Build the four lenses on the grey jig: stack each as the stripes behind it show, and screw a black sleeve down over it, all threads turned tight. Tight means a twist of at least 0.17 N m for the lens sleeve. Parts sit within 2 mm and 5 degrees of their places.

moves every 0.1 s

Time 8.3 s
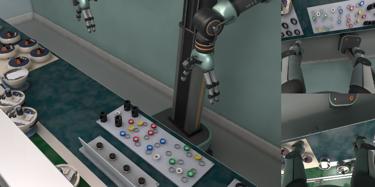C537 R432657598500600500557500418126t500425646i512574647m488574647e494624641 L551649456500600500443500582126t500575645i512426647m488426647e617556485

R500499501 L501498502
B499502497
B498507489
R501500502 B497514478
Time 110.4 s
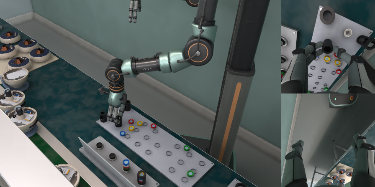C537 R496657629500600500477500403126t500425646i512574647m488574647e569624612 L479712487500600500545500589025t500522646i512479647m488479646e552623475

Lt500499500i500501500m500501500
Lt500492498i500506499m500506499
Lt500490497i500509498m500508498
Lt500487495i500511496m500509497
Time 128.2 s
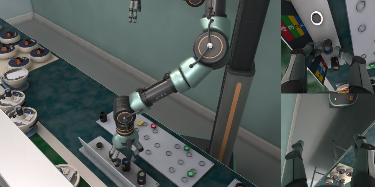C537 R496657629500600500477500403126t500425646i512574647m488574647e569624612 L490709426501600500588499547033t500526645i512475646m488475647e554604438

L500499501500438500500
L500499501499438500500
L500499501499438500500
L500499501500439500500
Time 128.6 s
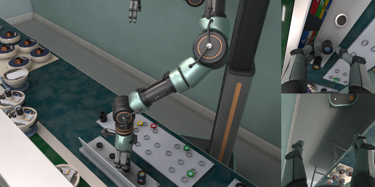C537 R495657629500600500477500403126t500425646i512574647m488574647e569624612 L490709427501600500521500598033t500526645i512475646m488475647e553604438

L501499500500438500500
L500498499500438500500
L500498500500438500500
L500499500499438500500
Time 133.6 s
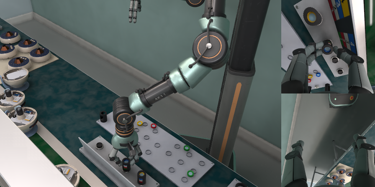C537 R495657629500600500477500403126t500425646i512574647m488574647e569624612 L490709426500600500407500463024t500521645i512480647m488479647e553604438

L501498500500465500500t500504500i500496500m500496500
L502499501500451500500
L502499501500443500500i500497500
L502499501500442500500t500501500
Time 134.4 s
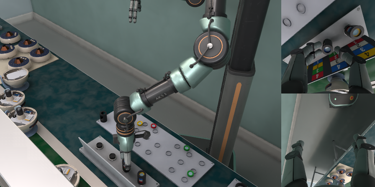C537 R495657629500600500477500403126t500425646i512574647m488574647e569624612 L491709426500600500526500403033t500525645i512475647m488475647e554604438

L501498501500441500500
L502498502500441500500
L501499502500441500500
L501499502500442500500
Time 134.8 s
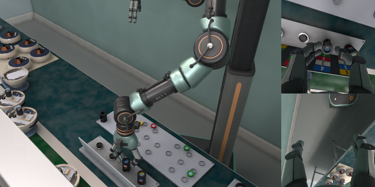C537 R495657629500600500477500403126t500425646i512574647m488574647e569624612 L491709426501600500589499454033t500526645i512475647m488475647e554604438

L501499502500441500500
L501498501500440500500
L500499501500440500500
L500499501499439500500
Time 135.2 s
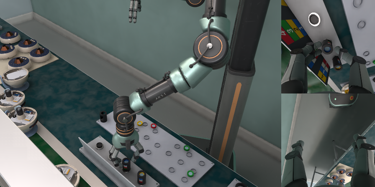C537 R496657629500600500477500403126t500425646i512574647m488574647e569624612 L491709426501600500593499537033t500526645i512475647m488475647e554604438

L500499502499439500500
L500498501500437500500
L500498501500438501500
L500499500500439500500
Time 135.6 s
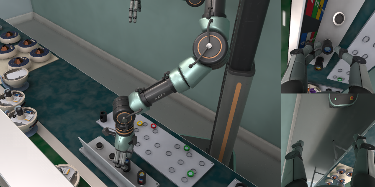C537 R495657629500600500477500403126t500425646i512574647m488574647e569624612 L490709427501600501541499591033t500526645i512475647m488475647e553604438

L500499500500439500500
L500499500500439500500
L500499500499438500500
L501499500499438500500
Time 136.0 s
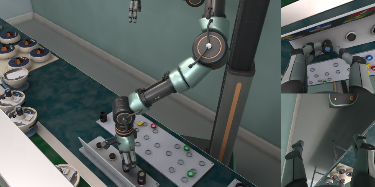C537 R495657629500600500477500403126t500425646i512574647m488574647e569624612 L490709426500600500447500585033t500526645i512475647m488475647e553604439

L501498500500439500500
L501498499500438500500
L501499499500449500500
L501499500500472500500
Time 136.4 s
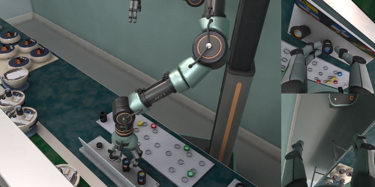C537 R496657629500600500477500403126t500425646i512574647m488574647e569624612 L490709426500600500402500519033t500526645i512475647m488475647e553604438

hold
hold
Lt500498500i500503500m500504500
L501499501500504500500t500490500i500510500m500506500
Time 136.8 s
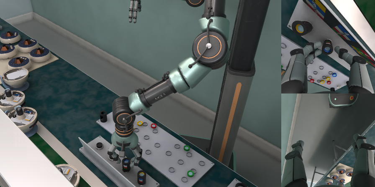C537 R495657629500600500477500403126t500425646i512574647m488574647e569624612 L490709426500600501401500511033t500526645i512476647m488476647e553604438

L501499501500513500500
L501499501500524501500t500496500i500505500m500506500
L501499502500539501500t500496498i500504498m500505498
L501499502500552500500t500486494i500512495m500512495
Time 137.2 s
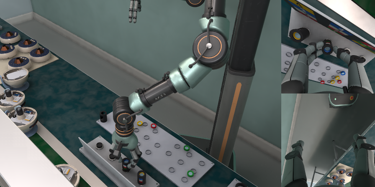C537 R496657629500600500477500403126t500425646i512574647m488574647e569624612 L490709426500600501410499543023t500521646i512481647m488480647e553604438

L501499502500557500500t500476488i500519492m500519492
L501499502500558500500t500473486i500521491m500521491
L502498502500559501500
L502498502500560501500t500474488
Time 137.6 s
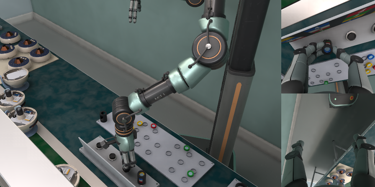C537 R495657629500600500477500403126t500425646i512574647m488574647e569624612 L490710426500600501470500595019t500518644i512482646m488481646e553604439

L503498501500560500500t500475488
L503498501500559500500
L502498500500559500500
L502498500500560500500
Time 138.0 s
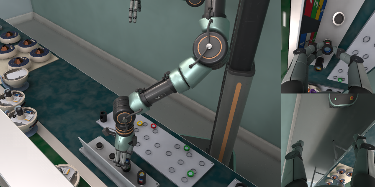C537 R495657629500600500477500403126t500425646i512574647m488574647e569624612 L490710427500600500551500586019t500518644i512482646m488481646e554604439

L502498500500560500500
L502498500500559500500
L502498499500558500500
L502498499500559500500
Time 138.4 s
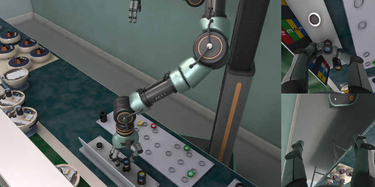C537 R496657629500600500477500403126t500425646i512574647m488574647e569624612 L491710426501600500598500518019t500518644i512483646m488481646e554604439

L501498499500559500500
L501498499500559500500
L501498499500559500500
L500498499500559500500
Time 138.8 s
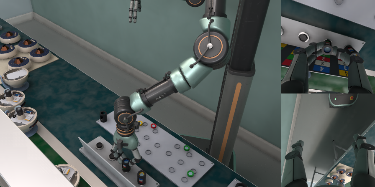C537 R496657629500600500477500403126t500425646i512574647m488574647e569624612 L491710426500600500580500439019t500518644i512483646m488481646e554604438

L500498499500557500500
L500498500500544500500
L500498500500531500500
L500498500500524500500
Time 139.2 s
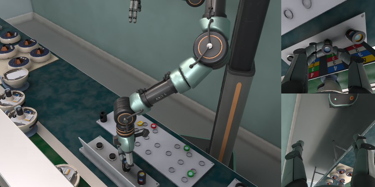C537 R495657629500600500477500403126t500425646i512574647m488574647e569624612 L490710426500600500528500404020t500519644i512482646m488481646e554604438

L501498501500522500500
L501498501500517500500
L502498501500511500500
L501499501500497500500
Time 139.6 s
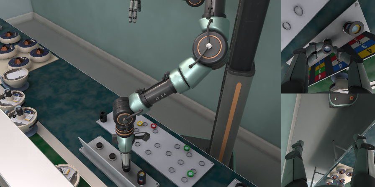C537 R495657629500600500477500403126t500425646i512574647m488574647e569624612 L490710426500600500505500400019t500519644i512481646m488483646e553604438

hold
L502498501
hold
hold
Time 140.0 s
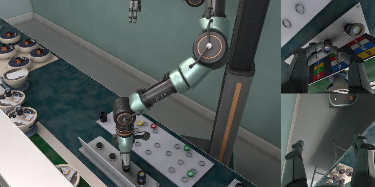C537 R495657629500600500477500403126t500425646i512574647m488574647e569624612 L490710426500600500511500401019t500518644i512482646m488482646e553604438

Lt500484494i500514495m500512496
L501497501t500497499i500502499m500502499
Lt500501500i500499500m500499500
Lt500502500i500498500m500497500
Lt500503500i500497500m500497500
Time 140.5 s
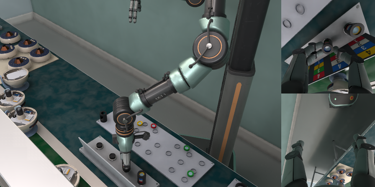C537 R495657629500600500477500403126t500425646i512574647m488574647e569624612 L490709426500600500511500401024t500521645i512479646m488480646e553604438

L501497500t500505500i500495500m500494500
L501493500t500506500i500495500m500494500
L501489502i500496500
L500484509
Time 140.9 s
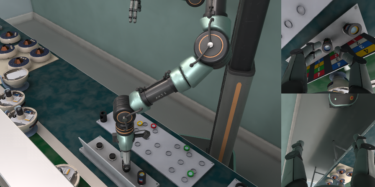C537 R496657629500600500477500403126t500425646i512574647m488574647e569624612 L490707426500600500510500401035t500527645i512475646m488475646e554602437

L499481519
L497485535500502500500
L495494550500503500500
L494506561500503500500
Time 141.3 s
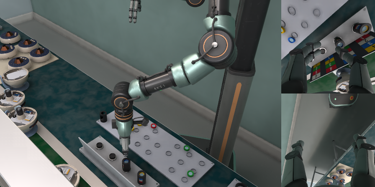C537 R496657629500600500477500403126t500425646i512574647m488574647e569624612 L489702439500600500508500400037t500528645i512474646m488474646e557603437

L493516563500503500500
L493524563500504500500
L494527558500504500500
L496521544
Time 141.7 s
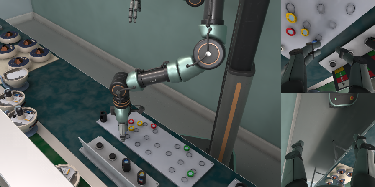C537 R495657629500600500477500403126t500425646i512574647m488574647e569624612 L485711464500600500503500400037t500528645i512474646m488474646e556617457

L497513528500502501500
L499506512
hold
hold
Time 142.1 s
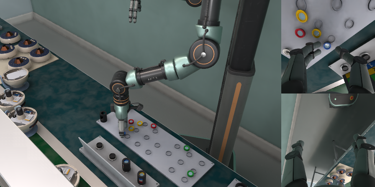C537 R496657629500600500477500403126t500425646i512574647m488574647e569624612 L484715471500600500501500400037t500528645i512474646m488474646e555620465

hold
hold
L501505501t500497500i500504500m500503500
L501511500t500489500i500512500m500511500
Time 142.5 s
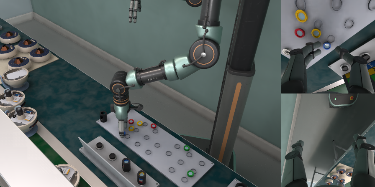C537 R496657629500600500477500403126t500425646i512574647m488574647e569624612 L484716471500600500501500400036t500527645i512474646m488474646e555620465

L501511500
L501507500t500495500i500503500m500504500
Lt500498500i500502500m500502500
L501501500t500499500i500501500m500501500
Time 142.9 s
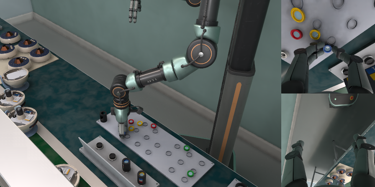C537 R496657629500600500477500403126t500425646i512574647m488574647e569624612 L484719471500600500501500400018t500518645i512483646m488482646e553621466

Li500502500
hold
Lt500498500
L501500500
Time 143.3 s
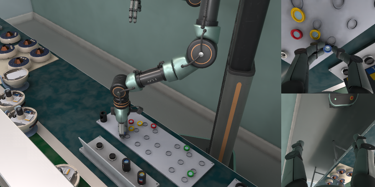C537 R496657629500600500477500403126t500425646i512574647m488574647e569624612 L484719471500600500501500400018t500518645i512484646m488483646e553621466

L501496500
L501492498
L499486492t500498499m500502499
L497482483i500502499
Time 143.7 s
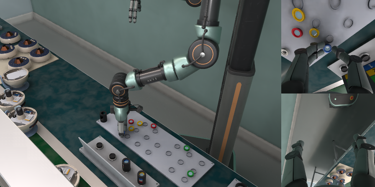C537 R495657629500600500477500403126t500425646i512574647m488574647e569624612 L484715469500600500502500400017t500518645i512484646m488483646e554620464

L492483466
L488489451m500502500
L484495443
L485500446i500501500
